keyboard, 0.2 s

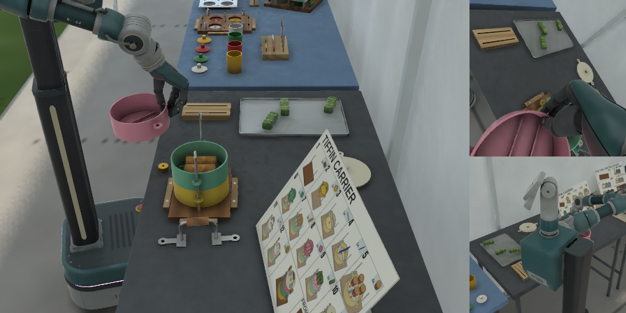R -179 655 1143, -20 98 -8, 87 22 45, 0, tips 15 42 124, 21 55 126, 4 54 125, -13 48 122, -28 50 109. Base. Camera 867, -1 58 82, 100 1 0

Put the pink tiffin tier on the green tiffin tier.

> d11 r14 s27 e7 j1
